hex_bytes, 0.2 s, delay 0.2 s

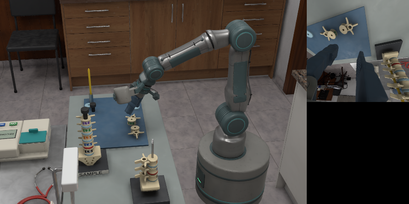R -101 1017 1566, -42 90 12, -40 -6 -91, 53. Base. Camera 2044, 0 53 85, 100 0 0

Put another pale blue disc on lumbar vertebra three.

63F70D95787E7E99436A6800800800
